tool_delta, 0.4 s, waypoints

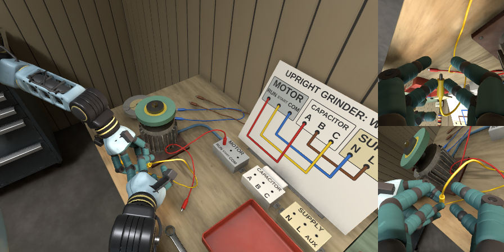R -103 507 342, -1 42 91, 68 66 -30, 27, tips 19 -21 131, 19 22 131, -19 21 131, -19 -22 131. L -150 563 389, 46 86 -23, 35 6 94, 26, tips 19 21 131, 19 -21 131, -19 -11 129, -19 11 129. Base. Camera 1453, -1 72 70, 100 2 0

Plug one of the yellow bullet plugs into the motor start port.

R501500520499501497499t500499501i500500500m500501501r500501500 L499501500500500500501t500500500i500499501m500515493r500485493 B500500500
